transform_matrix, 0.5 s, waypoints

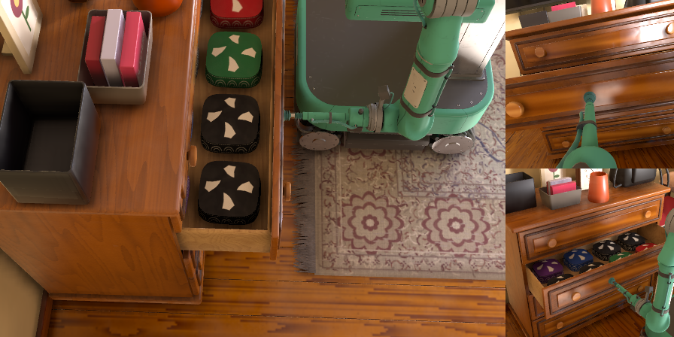R 329 385 59, 100 0 0, 0 -100 0, 0. Camera 369 1162 1446, 1 -42 -91, -100 -3 0
matrix: 0.001 0.005 1.000 0.329 0.001 -1.000 0.005 0.385 1.000 0.001 -0.001 0.059; gripper: 0.000

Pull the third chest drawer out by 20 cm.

matrix: 0.002 0.006 1.000 0.317 0.001 -1.000 0.006 0.385 1.000 0.001 -0.002 0.060
